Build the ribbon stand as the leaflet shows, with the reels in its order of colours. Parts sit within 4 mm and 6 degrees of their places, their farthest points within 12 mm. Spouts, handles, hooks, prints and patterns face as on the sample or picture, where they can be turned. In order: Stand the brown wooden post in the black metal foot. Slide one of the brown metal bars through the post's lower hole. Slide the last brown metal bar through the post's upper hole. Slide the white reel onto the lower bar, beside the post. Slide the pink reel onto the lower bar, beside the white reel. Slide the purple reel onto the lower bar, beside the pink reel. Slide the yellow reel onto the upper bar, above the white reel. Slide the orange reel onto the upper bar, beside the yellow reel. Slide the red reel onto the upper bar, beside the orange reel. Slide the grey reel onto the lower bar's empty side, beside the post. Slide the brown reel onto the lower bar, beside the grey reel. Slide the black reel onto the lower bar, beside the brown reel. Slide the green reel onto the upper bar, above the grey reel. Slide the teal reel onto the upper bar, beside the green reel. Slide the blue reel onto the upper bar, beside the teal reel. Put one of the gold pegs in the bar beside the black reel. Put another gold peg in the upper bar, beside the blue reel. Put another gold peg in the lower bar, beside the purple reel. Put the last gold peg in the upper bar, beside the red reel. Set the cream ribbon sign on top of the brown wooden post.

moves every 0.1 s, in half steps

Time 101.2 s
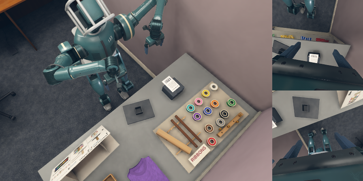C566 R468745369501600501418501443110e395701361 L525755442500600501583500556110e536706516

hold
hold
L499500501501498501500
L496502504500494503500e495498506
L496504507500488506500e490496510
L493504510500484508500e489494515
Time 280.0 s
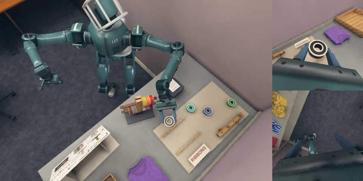C566 R360784384501600500400501505110e321740446 L542757316519556420405530498057e561739427

L396476496513516488500e451464462
L395488500516514485500e447466463
L398498506516512482500e441468461
L397506510519510479500
L397516516520508475500
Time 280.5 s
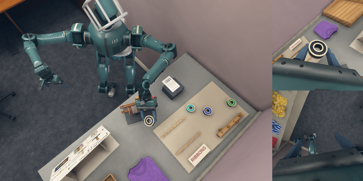C566 R360784384501600500400501505110e321740446 L514754316519566427411543515057e546729417

L399526520521506473500
L402532523520506472500
L409536524521506470500
L416542525519506469500
L425546527519508469500e419494476
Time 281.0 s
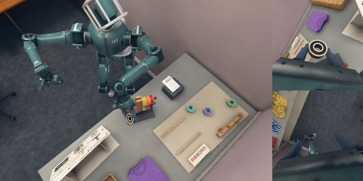C566 R360784384501600500400501505110e321740446 L488763322534571439427561530057e524726407

L434552529518508468500
L444556530515508468500
L451562531515508468500
L458566532515510468500
L461568532515510465500
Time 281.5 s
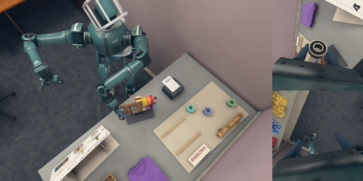C566 R360784384501600500400501505110e321740446 L473780331551567446452574546057e505728402

L461568532515510465500
L461566532515510468500
L475556528511508472500
L490542523507506480500
L502524515504502490500
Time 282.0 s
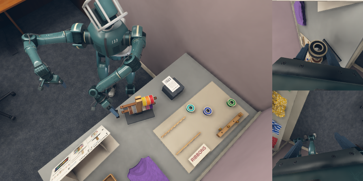C566 R360784384501600500400501505110e321740446 L465796339564557448478578558057e491736399

L510508509503500497500
L510500504
hold
hold
hold
hold
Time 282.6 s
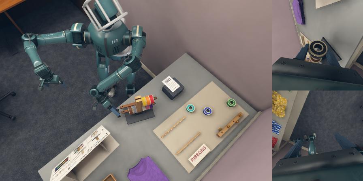C566 R360784384501600500400501505110e321740446 L467797340565556449479578559057e492736399

L504502501500500497500
L509504502501500496500
L513506504501500496500
L519504506501500496500
L525502509
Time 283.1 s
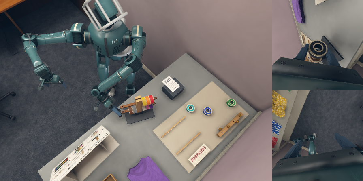C566 R360784384501600500400501505110e321740446 L470798341567554449481578560057e493736399

L532500510
L538500512
L542500513
L536502511
L526504507500498500500
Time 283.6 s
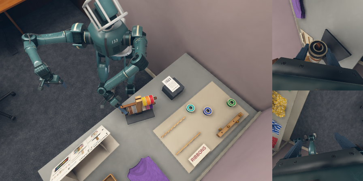C566 R360784384501600500400501505110e321740446 L480798344567554449481578559057e502733400

L514506505
L506504502
L503502500
hold
hold
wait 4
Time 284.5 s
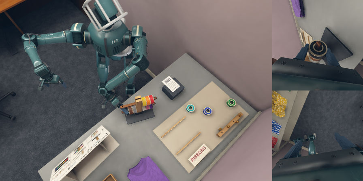C566 R360784384501600500400501505110e321740446 L482799344567554450481578559057e504733400

L499500501500500500511
hold
L500500500
hold
L499498501
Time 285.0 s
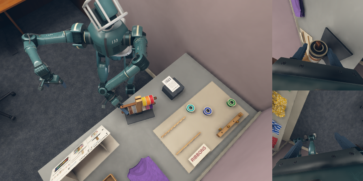C566 R360784384501600500400501505110e321740446 L481799344567554450481578559068e504733400

L495494506
L485488511
L476480518
L469472526499500499500
L475468531494498498500
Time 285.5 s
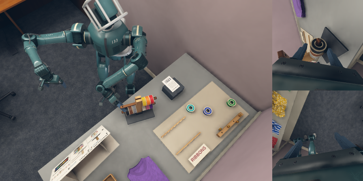C566 R360784384501600500400501505110e321740446 L477794348567554450481579559068e501731401

L489468536490496496500
L512466540481494494500e498468517
L534468543475492491503
L548470545471490490500
L558470543468488490500e508464524
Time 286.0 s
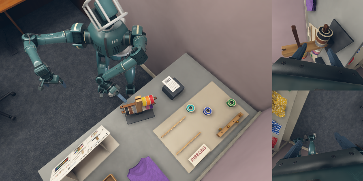C566 R360784384501600500400501505110e321740446 L481786360574539445484589542071e502723405

L566472540468486493500e504460528
L569476537467484498500e510466525
L573482530469482502500e510468525
L577484525469482505500e518472522
L579486522469480507500e535482515
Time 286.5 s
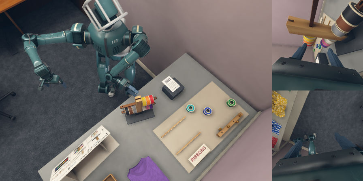C566 R360783384501600500400501505110e321740446 L501780369582522447481598511071e505714412

L583488521471480509500
L589492520472482510500
L592492520474484514500
L596496519474484517500e603510525
L600498517476486518500e636536530
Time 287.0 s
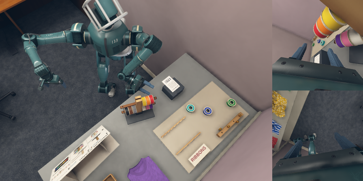C566 R360784384501600500400501505110e321740446 L525777374588519456470593481071e525713417

L604500515479486521500e653554545
L606500517477486523500e650566564
L606502514477488523500e638578577
L605506508480488522500e621588587
L603510501483488522500e600600586
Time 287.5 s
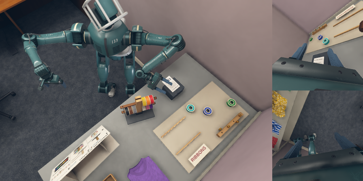C566 R360783384501600500400501505110e321740446 L554778378588530462455579458071e563732436

L600514493483490522500e578608583
L598518486484490521500e557602572
L599522479486490522500e537588560
L598524472487490521500e522564544
L596526468487490521500e513546528
